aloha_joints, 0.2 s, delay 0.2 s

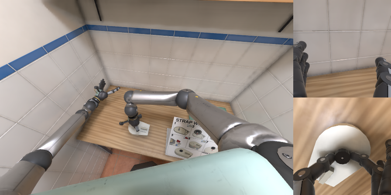R joints 62 8 -88 83 -85 -27 148, 442 15 52, 0 -2 -100, 96 27 -1, 26, tips 0 -22 144, 23 85 142, 0 21 146, -23 77 145. L joints 30 33 -45 68 1 22 130, 764 173 204, 82 -58 3, -58 -82 -6, 126, tips 0 76 145, 23 -74 147, 0 -74 147, -23 -74 147. Torso joints 864. Camera 131 -12 765, 62 -12 -77, -18 -98 0
[0.527, 0.577, -0.778, 1.189, 0.012, 0.375, 2.275, 1.00, 0.000, 0.076, 0.145, 0.023, -0.074, 0.147, 0.000, -0.074, 0.147, -0.023, -0.074, 0.147, 1.085, 0.137, -1.541, 1.444, -1.486, -0.478, 2.585, 0.20, 0.000, -0.022, 0.144, 0.023, 0.085, 0.142, 0.000, 0.021, 0.146, -0.023, 0.077, 0.145, 0.864]

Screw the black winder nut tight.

[0.525, 0.578, -0.778, 1.192, 0.012, 0.375, 2.275, 1.00, 0.000, 0.076, 0.145, 0.023, -0.074, 0.147, 0.000, -0.074, 0.147, -0.023, -0.074, 0.147, 1.133, 0.138, -1.600, 1.466, -1.454, -0.427, 2.054, 0.28, 0.000, -0.028, 0.144, 0.023, 0.090, 0.139, 0.000, 0.027, 0.146, -0.023, 0.084, 0.141, 0.864]
